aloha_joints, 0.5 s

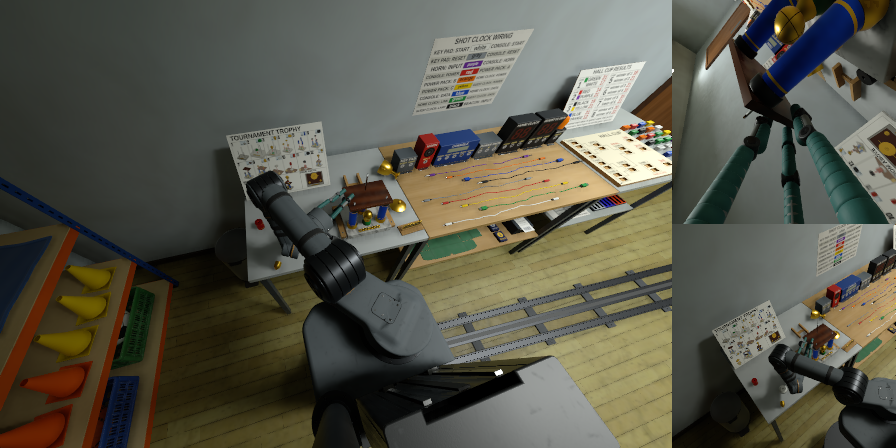R joints -39 17 84 118 -139 115 73, 559 -65 932, 54 -84 0, -1 -1 -100, 31. Torso joints 791. Base. Head -17 56. Camera 8 148 1613, 53 -16 -83, -29 -96 0
[-0.678, 0.301, 1.475, 2.056, -2.418, 2.013, 1.271, 0.24, 0.791, 0.000, 0.000, 0.000, -0.296, 0.981]

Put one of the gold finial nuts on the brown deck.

[-0.856, 0.329, 1.379, 2.138, -2.219, 1.807, 1.347, 0.39, 0.791, 0.000, 0.000, 0.000, -0.297, 0.981]
